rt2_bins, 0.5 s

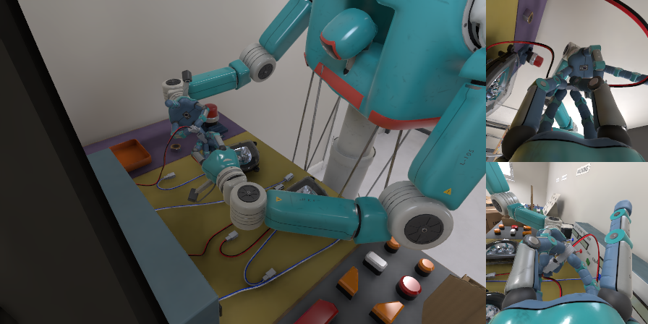R 465 24 1056, -14 99 5, 82 14 -55, 10, tips 0 -13 112, 84 0 118, 0 10 109, -76 0 121. L 438 24 1013, 23 -97 3, 94 23 24, 10, tips 0 14 123, 9 0 121, 0 -9 121, -16 0 124. Base. Camera 497 575 1403, -20 -75 -63, -97 24 3

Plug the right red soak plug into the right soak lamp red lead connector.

0 128 128 129 159 129 107 255 128 128 128 128 128 128 128 128 128 128 128 128 128 128 128 128 128 128 255 128 127 127 126 128 127 128 129 127 129 128 127 128 128 128
